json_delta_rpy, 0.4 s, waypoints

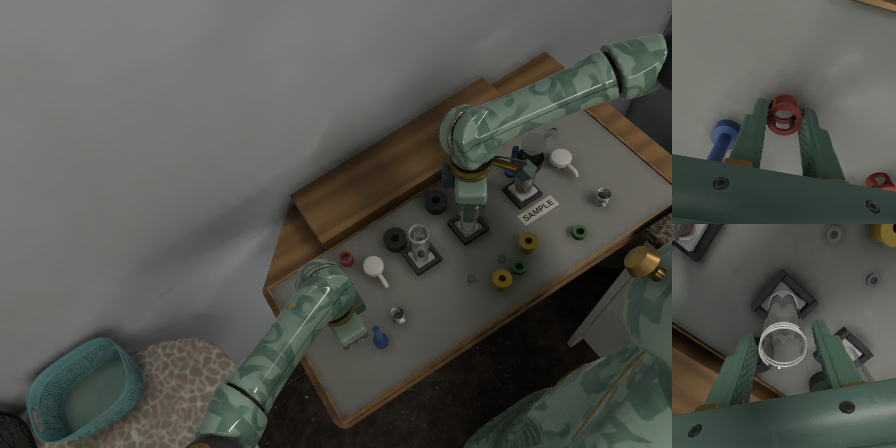R 473 -60 118, -1 0 -100, -81 58 1, 47. L 422 245 47, 0 1 -100, 100 -1 0, 27. Base. Camera 112 248 978, 48 -9 -87, -50 -84 -19

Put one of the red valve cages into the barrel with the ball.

{"right": {"position": {"x": 14.3, "y": -22.2, "z": 39.2}, "rotation": {"roll": 0.0, "pitch": -0.1, "yaw": -0.2}, "grip": 0.30}, "left": {"position": {"x": 13.3, "y": -53.7, "z": 59.2}, "grip": 0.20}}
